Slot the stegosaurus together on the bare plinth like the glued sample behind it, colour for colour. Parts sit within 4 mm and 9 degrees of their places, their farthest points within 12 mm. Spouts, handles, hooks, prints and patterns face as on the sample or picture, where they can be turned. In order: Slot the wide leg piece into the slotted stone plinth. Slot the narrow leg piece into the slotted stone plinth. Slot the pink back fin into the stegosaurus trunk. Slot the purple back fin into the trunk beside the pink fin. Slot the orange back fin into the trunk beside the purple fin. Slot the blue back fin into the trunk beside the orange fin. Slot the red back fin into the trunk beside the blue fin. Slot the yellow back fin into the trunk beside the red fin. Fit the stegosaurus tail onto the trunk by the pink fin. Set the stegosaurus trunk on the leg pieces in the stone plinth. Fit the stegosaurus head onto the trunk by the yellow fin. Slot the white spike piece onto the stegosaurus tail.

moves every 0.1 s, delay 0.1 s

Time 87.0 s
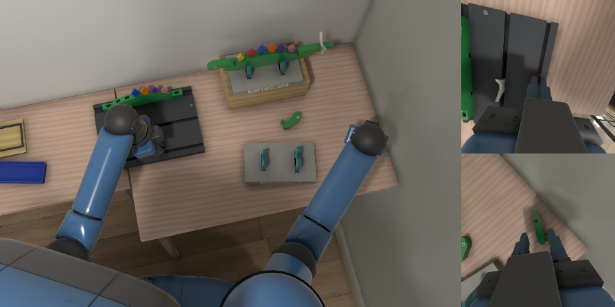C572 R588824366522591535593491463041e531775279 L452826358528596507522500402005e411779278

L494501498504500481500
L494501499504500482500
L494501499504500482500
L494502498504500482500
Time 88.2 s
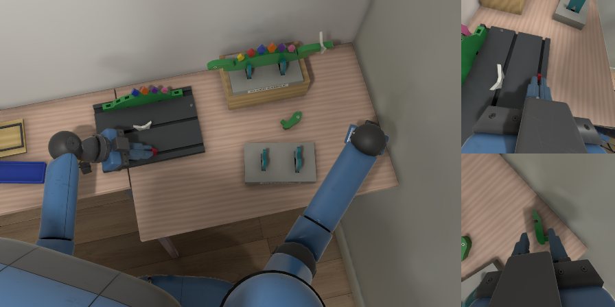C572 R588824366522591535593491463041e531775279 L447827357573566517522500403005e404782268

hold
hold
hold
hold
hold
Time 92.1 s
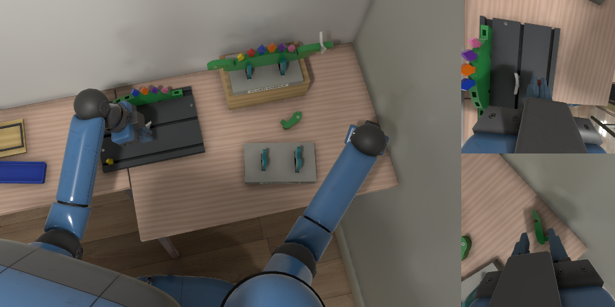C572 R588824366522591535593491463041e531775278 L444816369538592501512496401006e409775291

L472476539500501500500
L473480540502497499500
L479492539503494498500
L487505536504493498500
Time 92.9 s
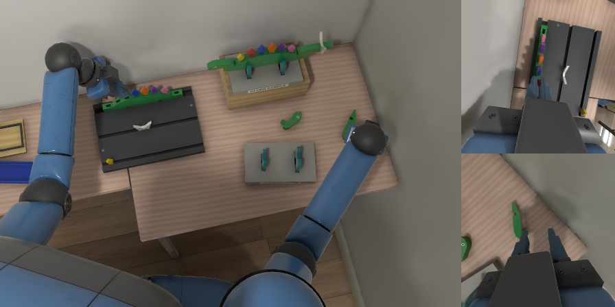C572 R588824366522591535593491463041e531776279 L431815394542590509521500402006e405764308

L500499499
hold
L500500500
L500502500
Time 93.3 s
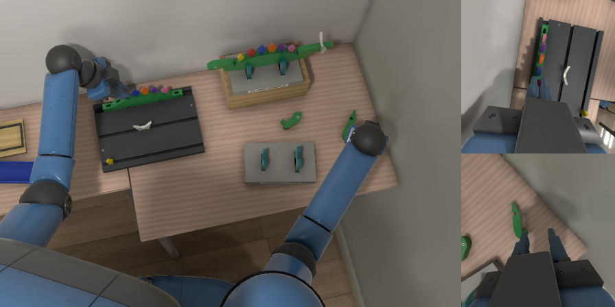C572 R588824366522591535593491463041e531775279 L431815393541591509521501402006e405765308

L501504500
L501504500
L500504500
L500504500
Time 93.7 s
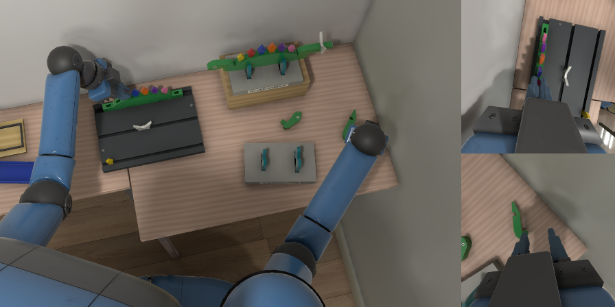C572 R588824366522591535593491463041e531775279 L431816394541591509521501402006e405764308

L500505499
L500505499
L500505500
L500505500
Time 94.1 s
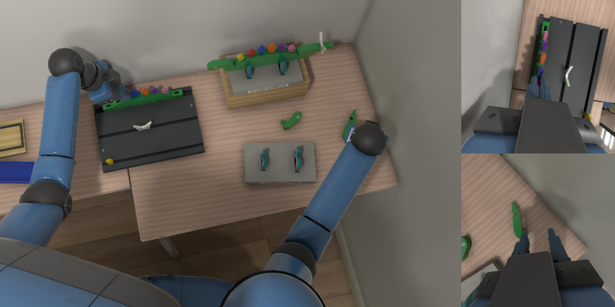C572 R588824366522591535593491463041e531775279 L431819394541591509521501402006e405764308

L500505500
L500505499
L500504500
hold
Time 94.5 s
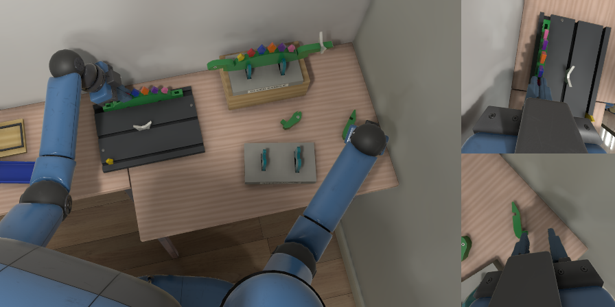C572 R588824366522591535593491463041e531775279 L431820394542590510521501402006e405764308

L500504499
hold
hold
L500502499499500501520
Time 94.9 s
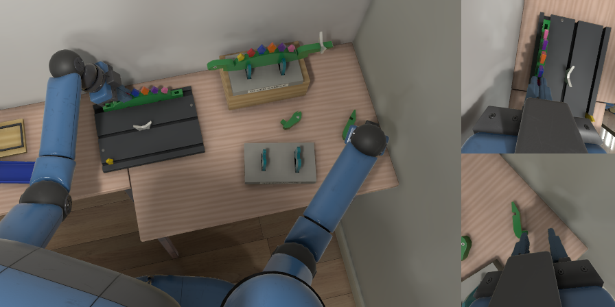C572 R588824366522591535593491463041e531775279 L431820394542590510521501402006e405764308

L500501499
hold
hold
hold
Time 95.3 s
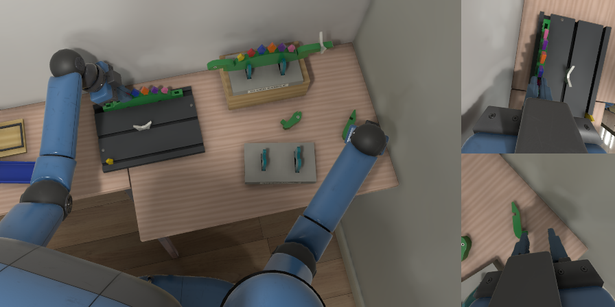C572 R588824366522591535593491463041e531776279 L431820394541591509521500402014e405764308

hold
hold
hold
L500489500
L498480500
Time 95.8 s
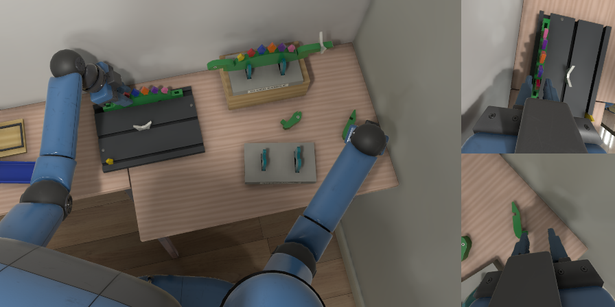C572 R588824366522591535593491463041e531775279 L431818394541591509521500402026e405764308

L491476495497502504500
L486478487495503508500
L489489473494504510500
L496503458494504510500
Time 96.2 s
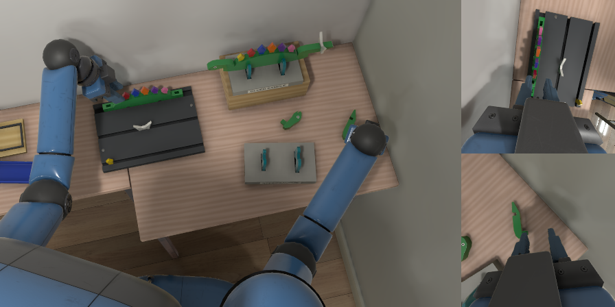C572 R588824366522591535593491463041e531775279 L427810387532595502517496402026e405765307

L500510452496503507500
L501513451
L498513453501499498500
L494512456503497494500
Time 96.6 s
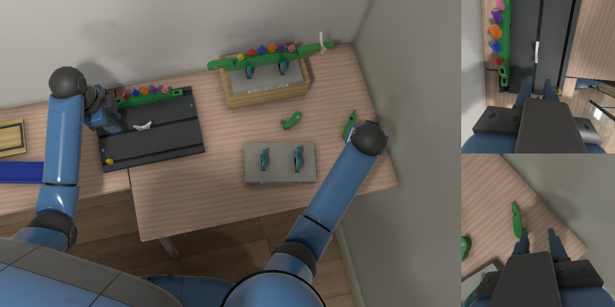C572 R588824366522591535593491463041e531775279 L427814369526596499515495401026e406773294

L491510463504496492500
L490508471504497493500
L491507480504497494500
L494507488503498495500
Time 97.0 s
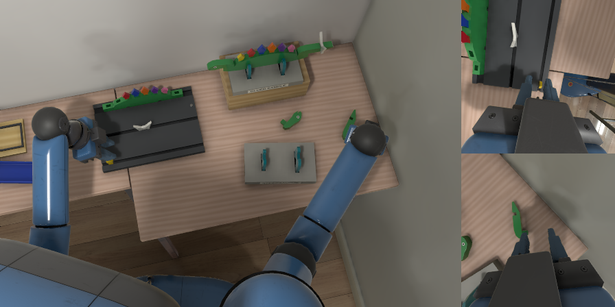C572 R587824366522591535593491463041e531775279 L422819353537593508521500402026e403781270

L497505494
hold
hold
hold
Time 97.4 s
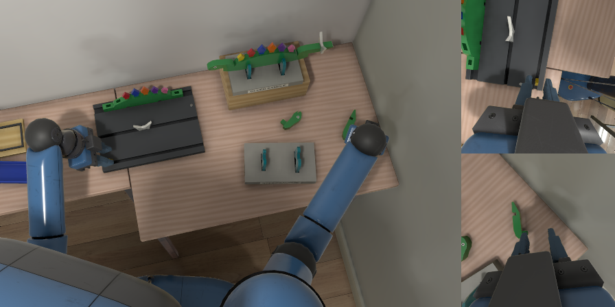C572 R588824366522591535593491463041e531775279 L422820352539592509522500402026e403782268

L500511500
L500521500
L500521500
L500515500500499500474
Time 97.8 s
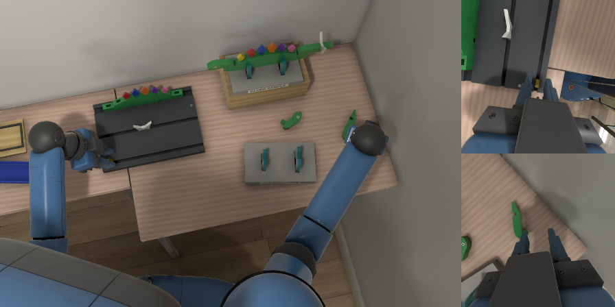C572 R588824366522591535593491463041e531775279 L422826352539592509521500402026e403782267

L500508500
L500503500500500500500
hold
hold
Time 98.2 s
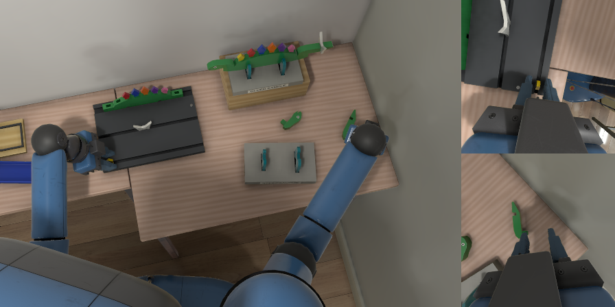C572 R588824366522591535593491463041e531775279 L422829352539592509522500402014e403782267

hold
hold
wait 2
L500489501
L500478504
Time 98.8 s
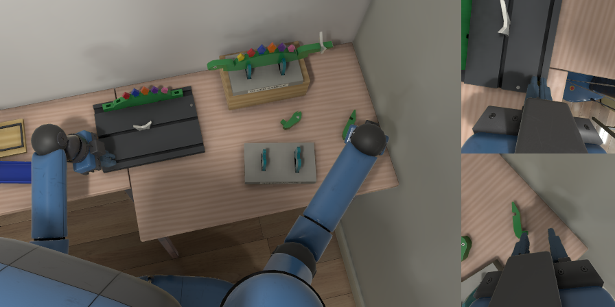C572 R588824366522591535593491463041e531775279 L422829352539592509522500402006e403782267

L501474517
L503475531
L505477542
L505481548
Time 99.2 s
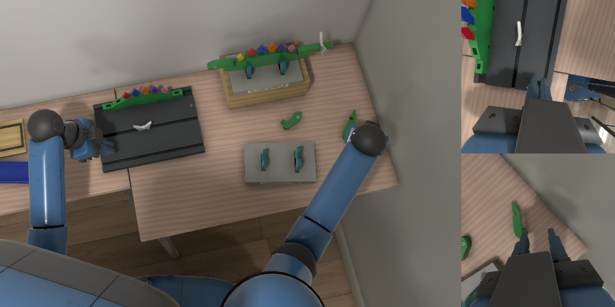C572 R588824366522591535593491463041e531775278 L423818361539592509522500402006e403779281

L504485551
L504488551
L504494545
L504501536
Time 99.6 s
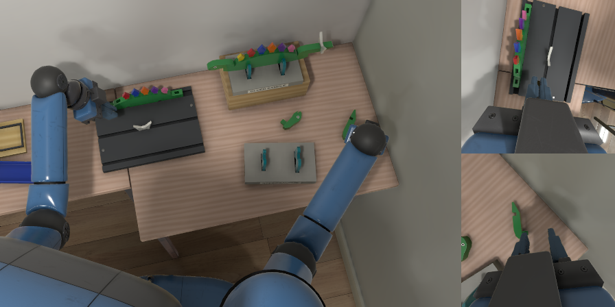C572 R588824366523591535593491463041e531775279 L425812384539592508522499402006e403769302

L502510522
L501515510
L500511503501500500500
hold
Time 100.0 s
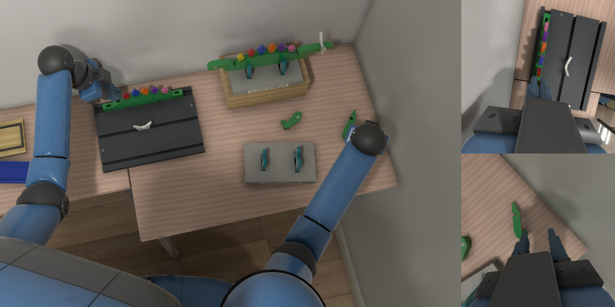C572 R588824366522591535593491463041e531776279 L426816392539592508522500402006e403765307

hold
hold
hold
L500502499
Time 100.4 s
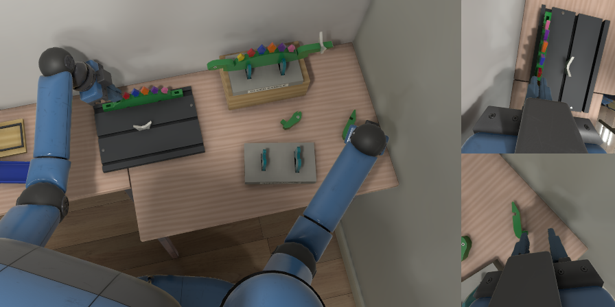C572 R588824366522591535593491463041e531775279 L426817392539592509522500402006e403765307

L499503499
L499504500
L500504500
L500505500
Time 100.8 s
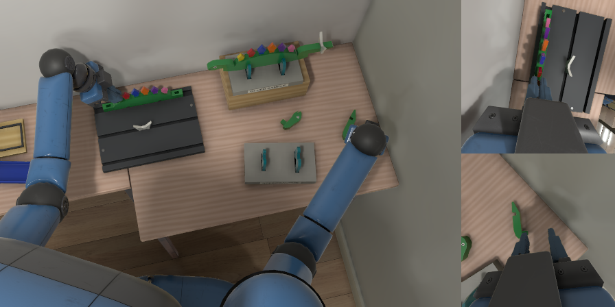C572 R588824366522591535593491463041e531775279 L425818392539592509522500402006e403765307

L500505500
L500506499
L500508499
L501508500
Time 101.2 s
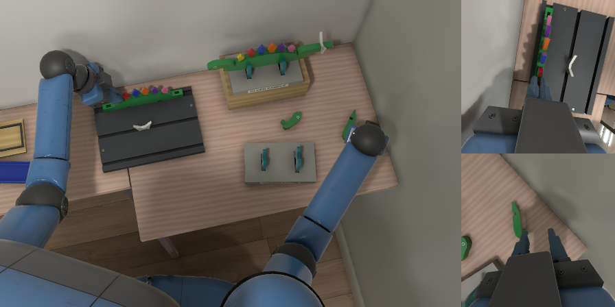C572 R588824366522591535593491463041e531775278 L425820392539591509522501402006e403765307

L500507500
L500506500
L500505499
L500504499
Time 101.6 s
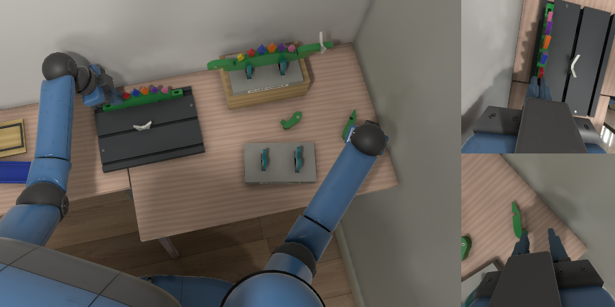C572 R588824366522591535593491463041e531775279 L425822392539592509522501402006e403765307

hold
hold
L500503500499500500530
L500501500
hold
